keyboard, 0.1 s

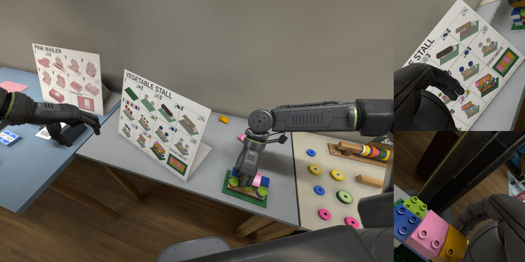R 168 504 219, 0 100 1, -35 0 -94, 44, tips 13 7 104, 20 63 105, 6 63 105, -9 35 47, -18 35 43. L -298 319 248, 0 100 0, -77 0 -64, 54, tips 12 -6 104, 20 -73 105, 6 -73 105, -8 -34 55, -18 -33 50. Base. Head -10 50. Camera 587, 0 77 64, 100 0 0

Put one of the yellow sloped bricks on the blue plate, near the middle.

R> r2 z3 thumb 0 -2 0 index 0 1 0 middle 0 1 0
